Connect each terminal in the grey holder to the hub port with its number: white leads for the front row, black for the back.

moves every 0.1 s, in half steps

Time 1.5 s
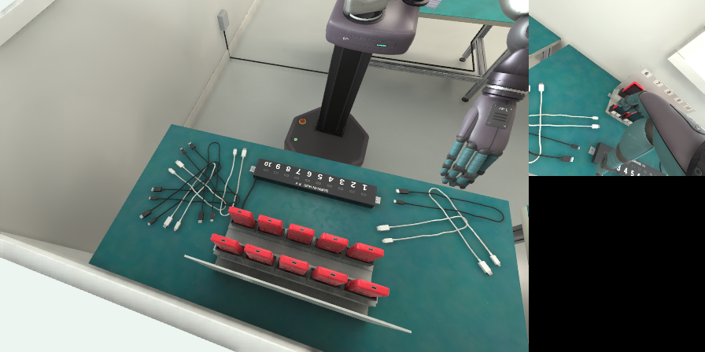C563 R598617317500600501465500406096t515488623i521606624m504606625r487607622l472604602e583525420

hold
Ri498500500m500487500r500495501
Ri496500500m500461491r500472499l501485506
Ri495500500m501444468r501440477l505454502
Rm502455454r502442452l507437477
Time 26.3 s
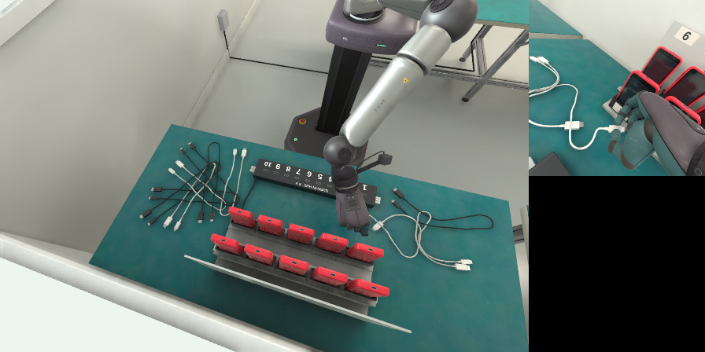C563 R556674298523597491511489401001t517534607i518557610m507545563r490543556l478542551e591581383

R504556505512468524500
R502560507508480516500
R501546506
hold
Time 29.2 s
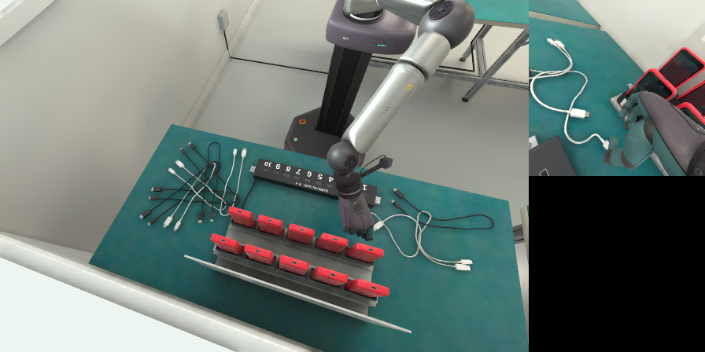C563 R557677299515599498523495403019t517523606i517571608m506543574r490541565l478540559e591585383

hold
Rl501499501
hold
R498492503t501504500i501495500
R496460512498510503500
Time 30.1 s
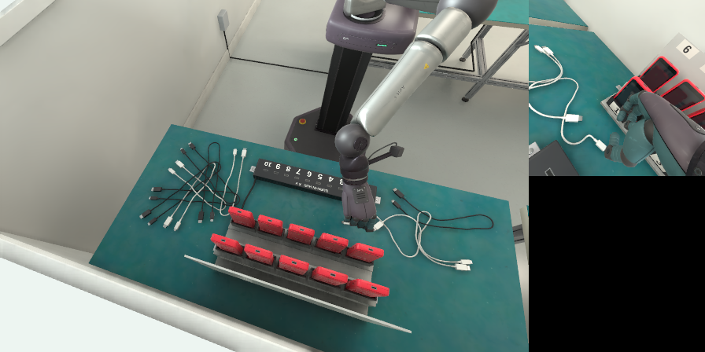C563 R555665302510599494510493401011t518528606i518565608m506543574r490541566l479539560e599575387

R447500521497544518500t499501499i500496499m500500499r500500499l500500499e541502512
R457552515498542516500t500501500i499500500m500501500r500499500e536540502
R466582510498538513500t500503499i500497499m500500499r500500499e526558495
R480576507500526510500t500501501i500502501m500500501r500500501e519554494
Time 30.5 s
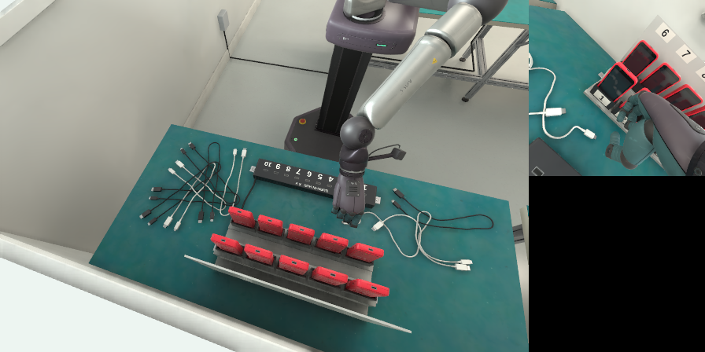C563 R547668304500600492489492401009t517529606i518563607m506544574r490540566l479539559e604577388

R489548504
R495520504499506504500t500499501l500500501
hold
hold
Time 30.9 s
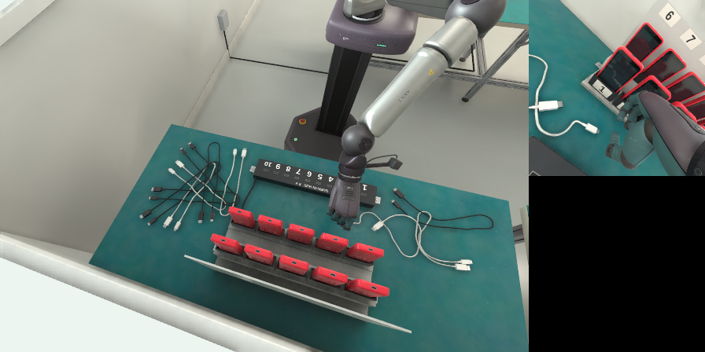C563 R546674304497600492483491402010t517529607i518565608m506543575r490540566l479539560e606581387

hold
R516516499500494500500t500499500
R529534494500490500500
R538554493500488500500
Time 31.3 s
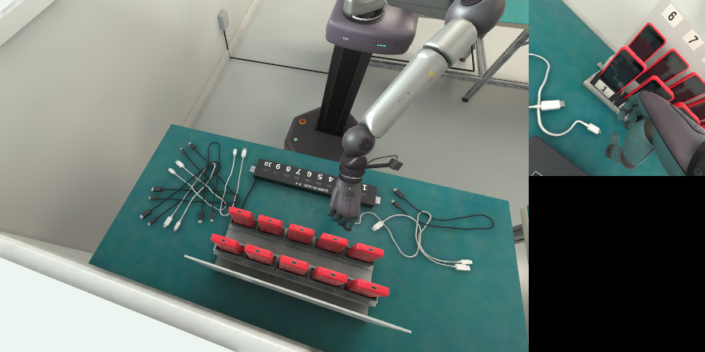C563 R548676304497600492485491402010t517529607i518565608m506543575r490540566l479539560e606583387

R535562493500490500500
R525560496
R516550499498496499500e502540497
R506532502e504534498
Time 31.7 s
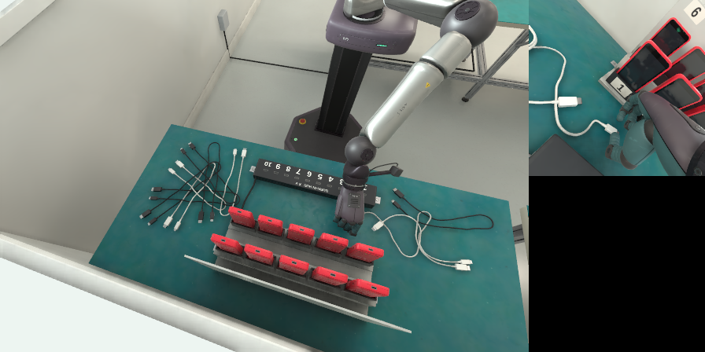C563 R552685303497600492489492401011t517528607i518565608m506543575r490540566l479539560e606588387

R503518502e503520500
hold
hold
hold
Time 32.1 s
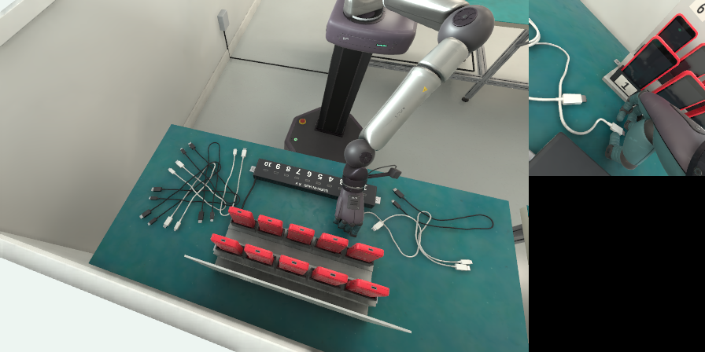C563 R553688303497600491489491401011t517528607i518565608m506543575r490540566l479539560e607591386

hold
R498506503500502500500t500501500
R498514503500504500500t500505500i500495500
R498516503
R499510504500504500500i500495500
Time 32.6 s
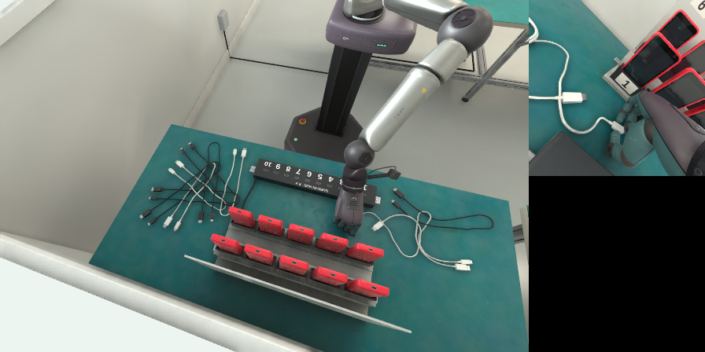C563 R553689303497600491488491401005t517532606i518561608m506543575r490540566l479539560e607592386

Ri501494500
hold
R500506500t501502501i501494500
Rt501502499i501496498m500500499r500500499l500500499
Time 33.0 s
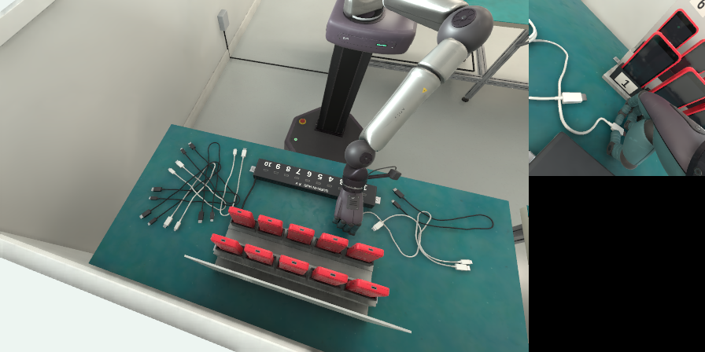C563 R552689303497600491487491401003t517532606i519557609m507543575r490540566l479539560e607591386

Rt501507496i501493495m500500497r500500497l501500497
Rt501511494i502490493
Rt501510496m500500497r500500497l501501497
Rt501511496i502488494m500500497r500500497l501500497
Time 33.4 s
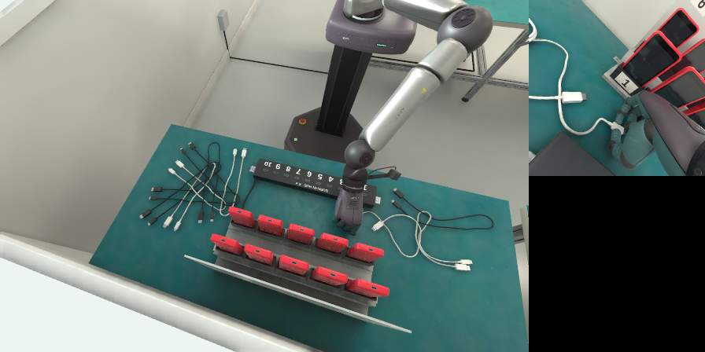C563 R552689303497600492487491401001t518534605i520557608m507543571r490540563l479539556e607592386

Rm500500497r500500497
Rt501511495m500500497r500500497l500500498
hold
R499506502m500500497r500500497l500500498
R499504502
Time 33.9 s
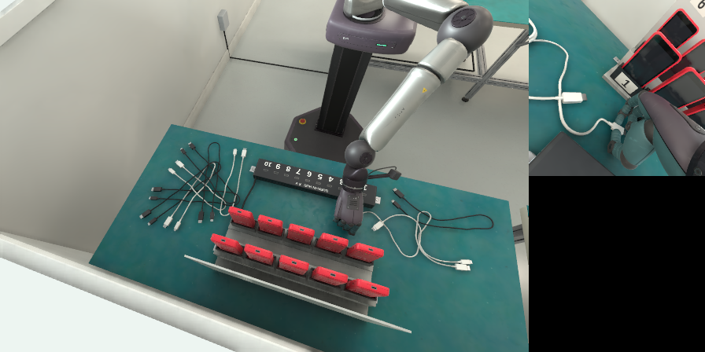C563 R553689303497600492487491401001t517534606i519557608m507544567r491540559l479539554e607591386

R499492502m500500497r499501498l500501498
R499480502
R499470502
R500462503m500501498r500501499l500501499
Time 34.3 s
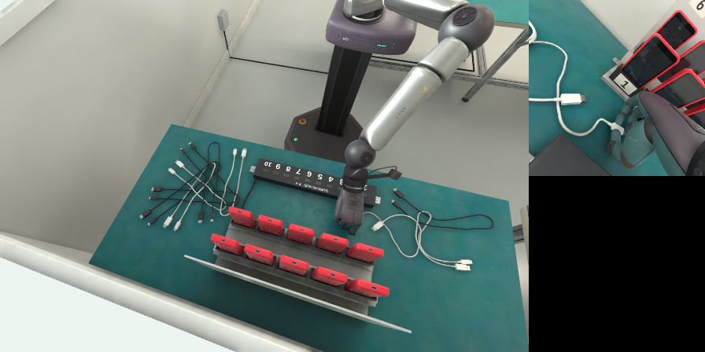C563 R552688303497600492487491401001t517534606i519557609m507544564r490541557l479540552e607590387

R500458503
R500458503e506478505
R498468503m500501500r500501499l500501500
hold
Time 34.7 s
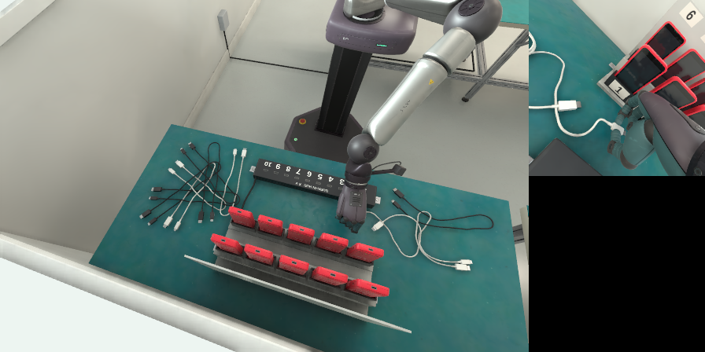C563 R553682303497600491487491401002t517534606i519557609m507545563r490542556l478541551e608586387

hold
hold
hold
R501478508500504490500t502513492i503486491r500501500
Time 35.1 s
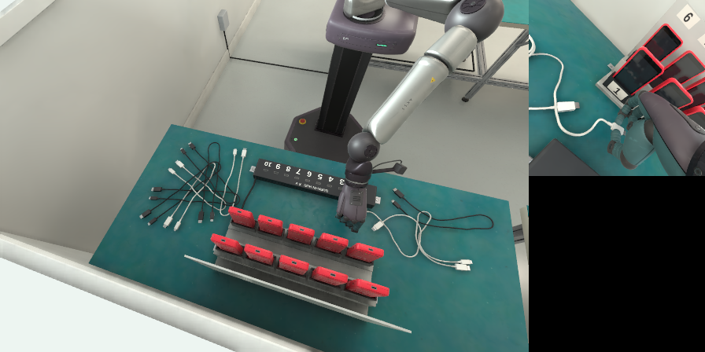C563 R552681303497600492487491401002t517534606i519557609m507545563r490542556l478542551e608585388

R499460514498510479500t503518489i504483488
R498452516495518466500i504482487
R497454515494522458500t502520488i504481487
R497462515492524454500
